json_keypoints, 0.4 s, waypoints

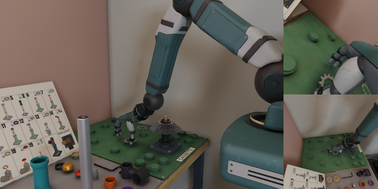R 608 -66 27, 17 -2 -98, 97 -15 17, 65, tips 16 7 124, 21 87 125, 4 87 126. Base. Camera 4 632 405, 58 -79 -20, -81 -59 -1
{"arm": {"points": [587.0, -63.5, 145.1, 566.3, -60.0, 19.6, 649.0, -72.6, 34.3], "thumb": [16.0, 6.7, 124.3], "index": [21.1, 86.7, 125.4], "middle": [3.8, 86.7, 125.6]}, "base": [0.0, 0.0, 0.000]}

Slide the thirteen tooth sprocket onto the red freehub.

{"arm": {"points": [581.7, -69.4, 145.1, 561.3, -66.0, 19.6, 643.4, -79.4, 34.3], "thumb": [15.4, 7.0, 124.3], "index": [21.0, 86.9, 125.4], "middle": [3.8, 85.9, 125.7]}, "base": [0.8, 0.0, 0.000]}
